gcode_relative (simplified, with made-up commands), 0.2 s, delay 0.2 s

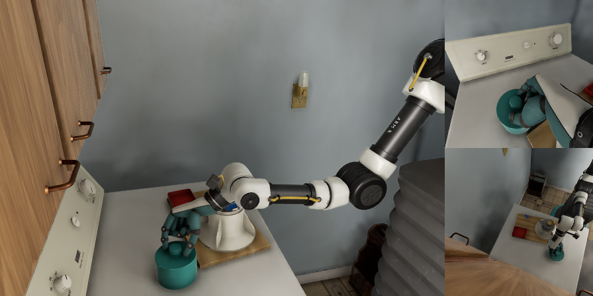R 638 -229 83, 40 47 -79, 76 -65 0, 27, tips 15 17 124, 15 76 125, 6 44 74, -10 40 66, -21 39 59. Base. Camera 693 428 634, -23 -88 -40, -97 26 0

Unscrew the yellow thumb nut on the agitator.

G91 G1 X-7.4 Y-7.2 Z17.5 A-1.2 B1.3 C-2.0 S27.0
